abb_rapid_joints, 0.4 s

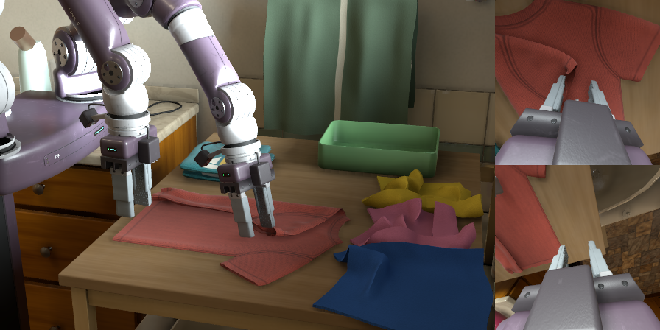R joints 7 4 30 113 0 33 1, 365 -228 920, 1 0 -100, -14 -99 0, 42. L joints -30 46 19 72 -2 28 5, 530 -76 833, 23 -11 -97, -43 -90 0, 47. Torso joints 658. Base. Camera 850 -1221 1383, -26 90 -34, 96 28 -1
T_ROB_R: MoveAbsJ [7.2,3.7,30.1,113.1,-0.1,32.6,0.7], vmax, fine, tool0;
T_ROB_R: g_MoveTo 41.7;
T_ROB_L: MoveAbsJ [-29.7,46.3,18.8,72.5,-1.6,27.6,5.4], vmax, fine, tool0;
T_ROB_L: g_MoveTo 46.8;
Set_torso [658.0];
Set_base [0.0,0.0,0.0];

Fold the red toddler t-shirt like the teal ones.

T_ROB_L: MoveAbsJ [-31.2,44.7,17.4,72.7,-1.4,32.6,6.2], vmax, fine, tool0;
